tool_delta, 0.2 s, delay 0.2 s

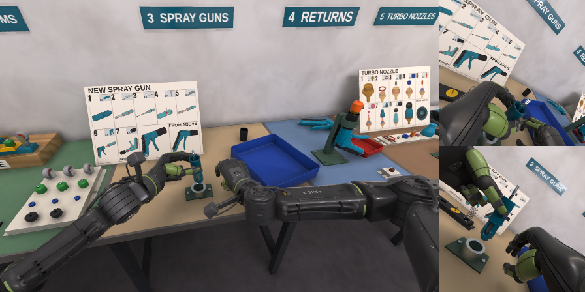R 10 444 439, -17 83 53, -27 -56 78, 18, tips 15 30 124, 23 63 125, 7 63 125, -10 40 66, -22 39 60. L -73 370 427, 88 28 39, 41 0 -91, 24, tips 14 -26 124, 23 -64 125, 6 -66 126, -10 -43 56, -22 -42 51. Base. Head -11 35. Camera 1282, 0 58 81, 100 0 0

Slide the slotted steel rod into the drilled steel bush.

R500500500t500500499i500500500m500501500r500500500l500500500 L489499507500500500485t503476492i499510497m500512496r500501500l500500500 B500500500
